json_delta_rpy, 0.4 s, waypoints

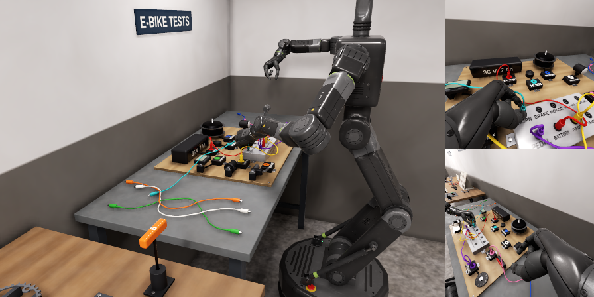R 431 -394 1113, -30 49 -82, 86 51 0, 11, tips 15 29 124, 15 65 125, 6 43 74, -10 40 66, -22 39 60. L 405 128 899, 3 -64 -77, -100 -1 -3, 0, tips 15 -37 124, 16 -58 126, 7 -45 63, -10 -43 56, -22 -41 51. Base. Camera -36 1491 1421, 36 -86 -35, -93 -37 -2

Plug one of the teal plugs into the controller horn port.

{"right": {"position": {"x": 0.2, "y": 0.1, "z": -0.1}, "rotation": {"roll": -0.1, "pitch": 0.0, "yaw": 0.0}, "thumb": {"thumb_x": -0.1, "thumb_y": 0.4, "thumb_z": 0.0}, "index": {"index_x": -0.1, "index_y": -0.2, "index_z": -0.1}, "middle": {"middle_x": -0.1, "middle_y": 0.1, "middle_z": 0.2}, "ring": {"ring_x": 0.0, "ring_y": -0.1, "ring_z": 0.0}, "little": {"little_x": 0.3, "little_y": 0.0, "little_z": 0.0}}, "left": {"position": {"x": -1.0, "y": -0.1, "z": -7.0}, "rotation": {"roll": 0.1, "pitch": 0.1, "yaw": 0.0}, "thumb": {"thumb_x": 4.0, "thumb_y": -28.9, "thumb_z": -14.0}, "index": {"index_x": 5.8, "index_y": 30.1, "index_z": -15.0}, "middle": {"middle_x": 0.0, "middle_y": 0.0, "middle_z": -0.2}, "ring": {"ring_x": -0.2, "ring_y": -0.3, "ring_z": -0.4}, "little": {"little_x": 0.8, "little_y": 0.9, "little_z": 0.9}}, "base": {"forward": 0.0, "left": 0.1, "turn_left": 0.0}}
